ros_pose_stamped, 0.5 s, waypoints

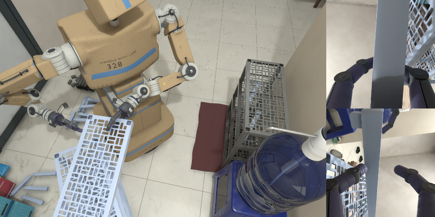R 253 -348 719, 85 53 0, 8 -13 99, 43, tips 0 -30 146, 0 29 147. L 342 -228 724, 37 -92 -12, -14 7 -99, 0, tips 0 6 144, 0 -8 145. Camera 872 -267 1588, -47 29 -83, 54 84 -1
right_pose: {position: {x: 0.2531, y: -0.3479, z: 0.7185}, orientation: {x: 0.392, y: 0.589, z: 0.643, w: 0.293}}
right_gripper: {position: 0.0426}
right_thumb: {thumb_x: 0.0000, thumb_y: -0.0298, thumb_z: 0.1462}
right_index: {index_x: 0.0000, index_y: 0.0294, index_z: 0.1466}
left_pose: {position: {x: 0.3425, y: -0.2278, z: 0.7244}, orientation: {x: -0.178, y: 0.727, z: -0.657, w: 0.092}}
left_gripper: {position: 0.0000}
left_thumb: {thumb_x: 0.0000, thumb_y: 0.0060, thumb_z: 0.1440}
left_index: {index_x: 0.0000, index_y: -0.0085, index_z: 0.1450}

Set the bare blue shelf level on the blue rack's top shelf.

right_pose: {position: {x: 0.2504, y: -0.3219, z: 0.7093}, orientation: {x: 0.440, y: 0.557, z: 0.626, w: 0.323}}
right_gripper: {position: 0.0434}
right_thumb: {thumb_x: 0.0000, thumb_y: -0.0308, thumb_z: 0.1462}
right_index: {index_x: 0.0000, index_y: 0.0299, index_z: 0.1465}
left_pose: {position: {x: 0.3431, y: -0.2272, z: 0.7247}, orientation: {x: -0.178, y: 0.726, z: -0.658, w: 0.092}}
left_thumb: {thumb_x: 0.0000, thumb_y: -0.0179, thumb_z: 0.1294}
left_index: {index_x: 0.0000, index_y: 0.0342, index_z: 0.1093}
